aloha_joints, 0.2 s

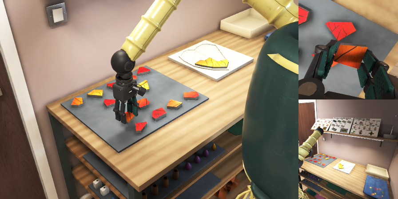R joints 125 -5 49 102 -53 -47 74, 610 209 81, 1 1 -100, -8 100 1, 52. Torso joints 596. Base. Camera -217 861 855, 60 -57 -56, -70 -71 -3
[2.188, -0.092, 0.858, 1.777, -0.929, -0.816, 1.293, 0.47, 0.596, 0.000, 0.000, 0.000]

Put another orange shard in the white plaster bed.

[2.204, 0.005, 0.811, 1.835, -0.944, -0.810, 1.258, 0.39, 0.595, 0.000, 0.000, 0.000]
